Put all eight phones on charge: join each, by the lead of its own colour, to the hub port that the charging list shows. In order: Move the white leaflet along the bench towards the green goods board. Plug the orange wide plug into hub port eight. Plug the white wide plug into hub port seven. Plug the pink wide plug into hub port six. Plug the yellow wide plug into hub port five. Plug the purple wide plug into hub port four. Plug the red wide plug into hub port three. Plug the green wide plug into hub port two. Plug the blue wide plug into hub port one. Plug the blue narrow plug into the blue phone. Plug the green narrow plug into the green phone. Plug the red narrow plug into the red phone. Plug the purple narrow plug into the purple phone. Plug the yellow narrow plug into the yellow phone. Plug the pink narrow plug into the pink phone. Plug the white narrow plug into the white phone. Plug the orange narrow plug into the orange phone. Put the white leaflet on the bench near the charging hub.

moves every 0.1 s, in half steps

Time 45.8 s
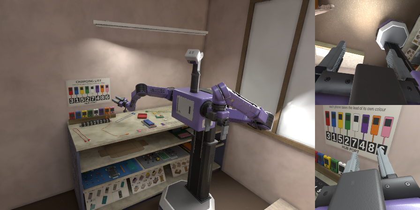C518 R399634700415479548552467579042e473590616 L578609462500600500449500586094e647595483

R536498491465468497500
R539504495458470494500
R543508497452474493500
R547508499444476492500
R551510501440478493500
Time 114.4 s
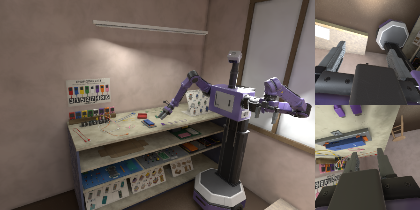C518 R514672673432564465546500411042e583567659 L670608516500600500449500586094e739595537

B458500500
B466500500
B473500500
B481500500
B489500500
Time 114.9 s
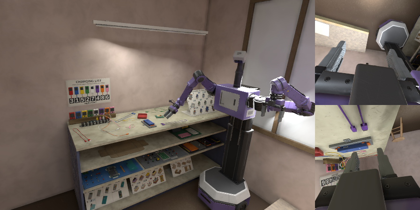C518 R528672682432564465546500411042e597567668 L685608525500600500449500586094e754595546

hold
hold
hold
hold
hold
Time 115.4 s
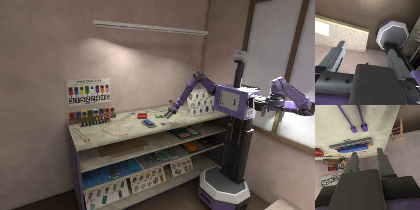C518 R528673682432564465546500411042e598567668 L685609524500600500449500586094e754595546

R498522501500500500480
R493548498
R486570491
R478574487
R480564487
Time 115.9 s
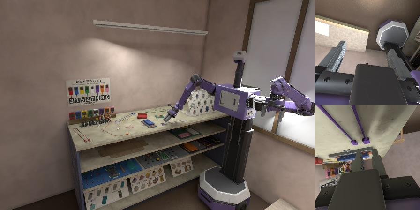C518 R526682681432564465546500411022e593576667 L685609524500600500449500586094e754595546

R487550490
R495534494
R498522497e489516506
R500512500e494506505
hold
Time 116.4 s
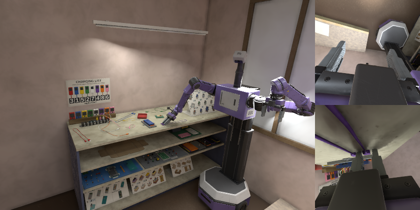C518 R525690679432564465546500411022e590582667 L685609524500600500449500586094e754595546

hold
R500504500500500500478
hold
R498504501
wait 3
R498488501
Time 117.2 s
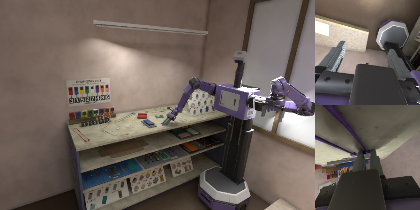C518 R525690679432564464546500411015e590582667 L685609524500600500449500586094e754595546

R498472501
R498442501
R501420502
R501400502e542418513
R505394504497500500500
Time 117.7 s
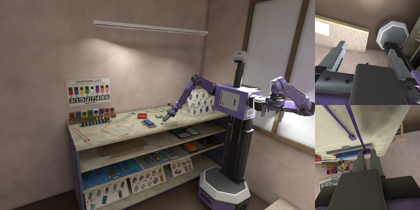C518 R525678679432564465546500411015e595572667 L685609525500600500449500586094e754595546

R514390512494500499500
R525386523490500500500
R541380537484498502500
R551376547478498504500e563406573
R559372555475498504500
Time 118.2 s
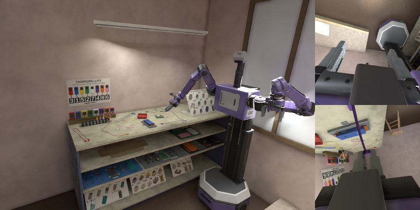C518 R531652685431560460546494411015e608552676 L685609524500600500449500586094e754595546

R563370557472498503500
R563368557471496502500e596434558
R565368556471496502500e597452535
R563368557473496501500e586474498
R563368557474496502500e571490474
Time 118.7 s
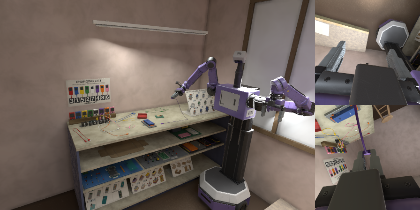C518 R543626696430550449548479415015e628538687 L685608525500600500449500586094e754595546

R563366557473496501500e551502461
R563366557473496501500e545500476
R563364557473494501500e547492502
R563366557473494501500e553486523
R559376555476494501500e541488524
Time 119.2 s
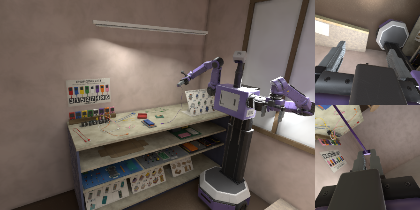C518 R559594710432538437550462422015e640537683 L685609524500600500449500586094e754595546

R552392549477496500500e523492517
R538420534484496499500e507496510
R524446522489496498500e500498507
R511472512
hold
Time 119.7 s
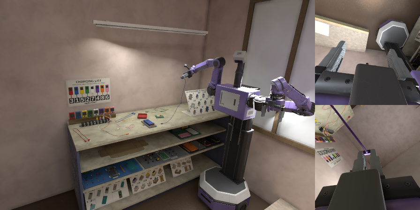C518 R567578717434531432552453429015e643536685 L685609524500600500449500586094e754595546

R501496502
hold
hold
hold
B501500500
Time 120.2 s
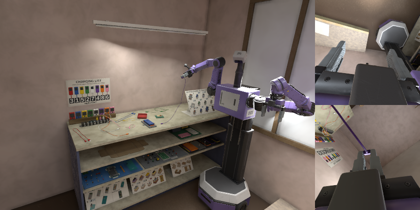C518 R567577718434530431552453429015e644536686 L685609524500600500449500586094e754595546

B506500500
B513500500
B520500500
R492502496500500500500 B527500500
B535500499
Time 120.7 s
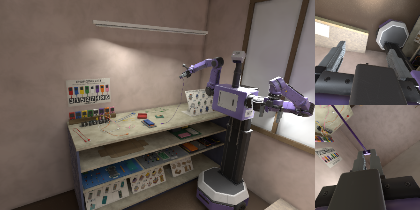C518 R561577714434530431552453429015e637536682 L679608521500600500449500586094e748595542

B542500499
B548500499
B554500500
B559500499
B564500499
